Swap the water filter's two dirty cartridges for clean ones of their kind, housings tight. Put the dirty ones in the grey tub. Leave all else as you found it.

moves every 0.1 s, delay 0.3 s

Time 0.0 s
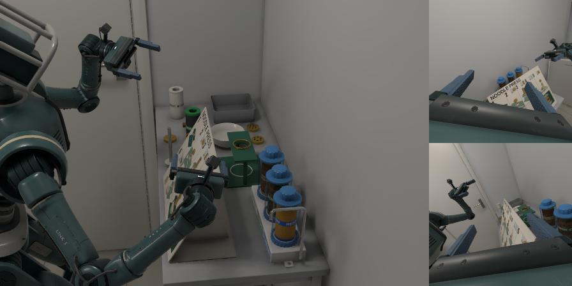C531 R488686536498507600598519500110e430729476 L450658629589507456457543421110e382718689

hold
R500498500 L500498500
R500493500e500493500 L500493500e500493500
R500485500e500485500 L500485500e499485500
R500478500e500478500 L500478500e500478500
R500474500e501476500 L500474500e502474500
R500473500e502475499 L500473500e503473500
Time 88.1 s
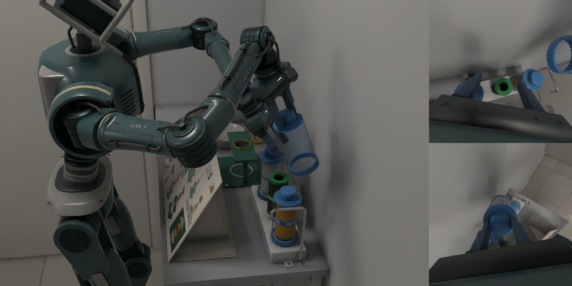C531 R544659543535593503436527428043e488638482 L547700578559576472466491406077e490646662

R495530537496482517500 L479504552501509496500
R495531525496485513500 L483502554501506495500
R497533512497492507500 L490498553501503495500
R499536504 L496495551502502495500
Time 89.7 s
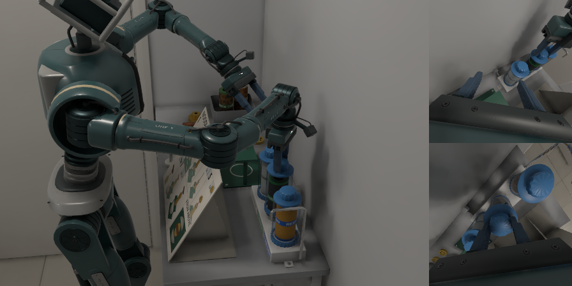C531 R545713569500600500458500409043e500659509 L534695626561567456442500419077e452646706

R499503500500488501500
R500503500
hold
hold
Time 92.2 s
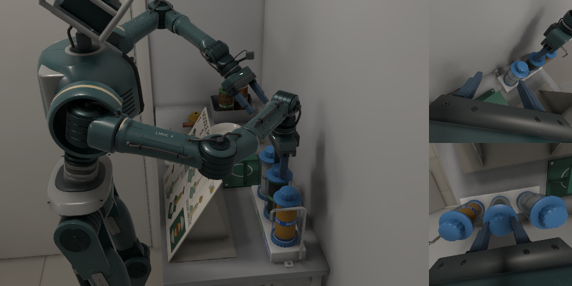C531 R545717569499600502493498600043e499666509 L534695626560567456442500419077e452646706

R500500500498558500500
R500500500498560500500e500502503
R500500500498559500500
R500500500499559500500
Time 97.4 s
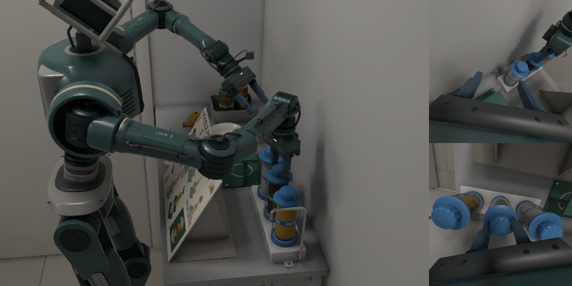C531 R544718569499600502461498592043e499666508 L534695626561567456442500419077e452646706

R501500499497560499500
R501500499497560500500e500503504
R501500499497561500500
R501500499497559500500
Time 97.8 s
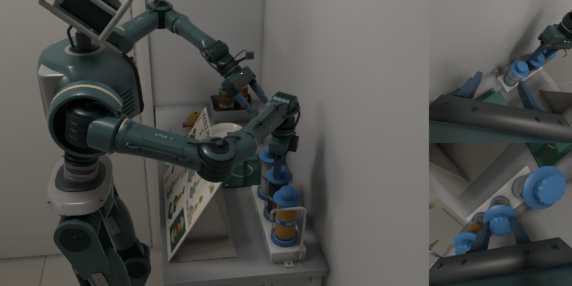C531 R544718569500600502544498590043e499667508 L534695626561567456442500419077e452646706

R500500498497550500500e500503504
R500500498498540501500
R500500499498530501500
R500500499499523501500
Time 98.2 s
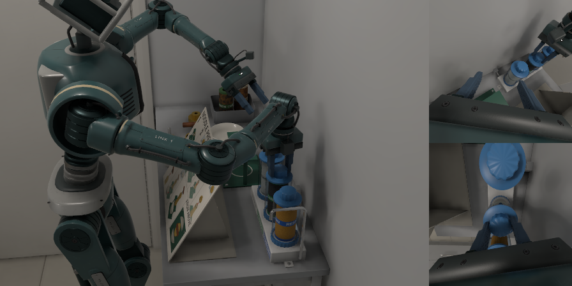C531 R545718569501600501596499527043e498670509 L534695626561567456442500419077e452646706

R500500499499513501500
hold
hold
R500500499500505500519
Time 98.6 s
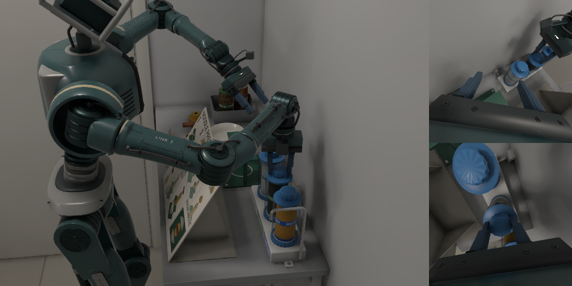C531 R545718569500600500600500491043e498671510 L534695626561567456442500419077e452646706

hold
hold
hold
R500499501
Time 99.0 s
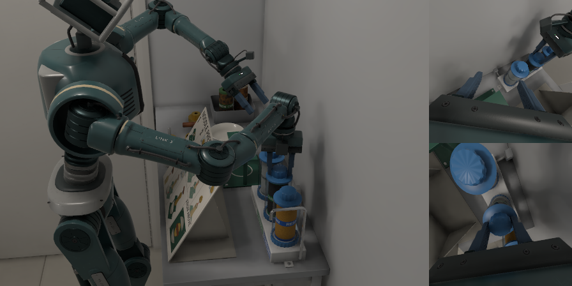C531 R545718568500600500599500488051e498671510 L534695626561567456442500419077e452646706

R500489501
R500477500500500499500e503486498
R499465499502496495500
R498460498505492490500
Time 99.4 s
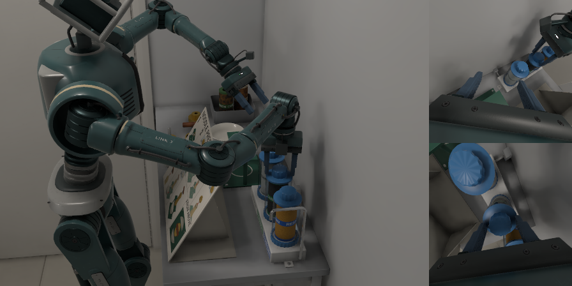C531 R545718568500600500599500486062e498671510 L534695626561567456442500419077e452646706

R495459499509486484500
R490463500512483479500
R481464506513482475500
R474464511512483474500
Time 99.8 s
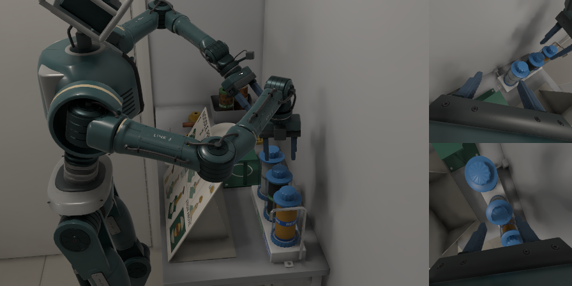C531 R544704568510599505599490493062e499666505 L534695626561567456442499419077e452646706

R474462511510483473500e484497468
R479463506507485473500
R486470500504488477500
R493479497502491484500
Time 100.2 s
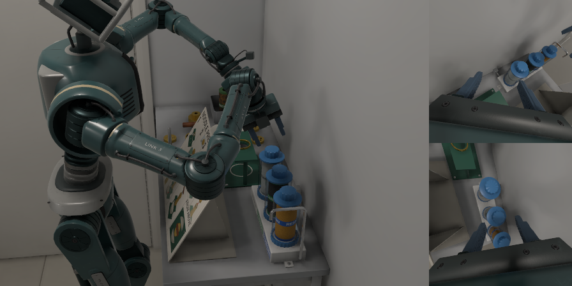C531 R536688570540587528588455513062e493665490 L534695626560567456442499419077e452646706

R498488498501495492500
hold
R500500500
hold
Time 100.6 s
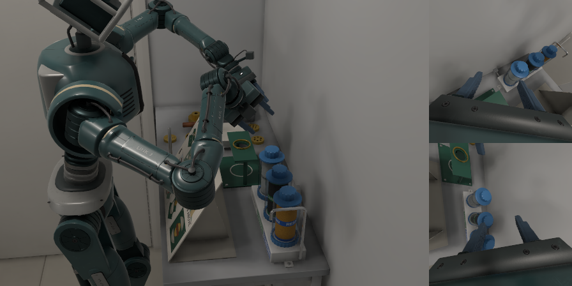C531 R531676570558571540569431522062e487664480 L534695626561567456442500419077e452646706

R500501500500500500500
hold
hold
R500500500
hold
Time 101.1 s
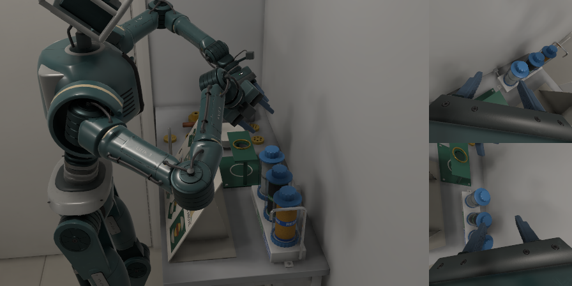C531 R531676570559570541568430522062e487664479 L534695626561567456442500419077e452646706

hold
hold
hold
hold
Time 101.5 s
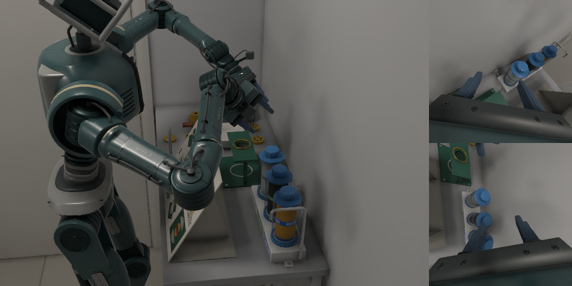C531 R531676570559570541568430522062e487664479 L534695626561567456442500419077e452646706

hold
hold
hold
hold
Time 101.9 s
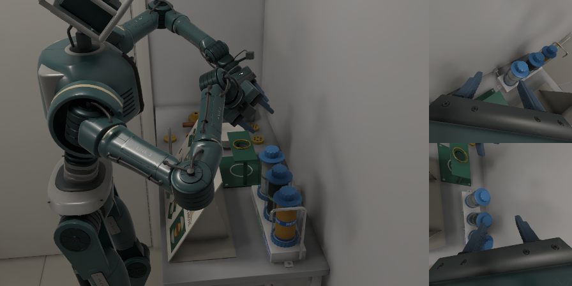C531 R531676570559570541568430522062e487664479 L534695626561567456442500419077e452646706

done
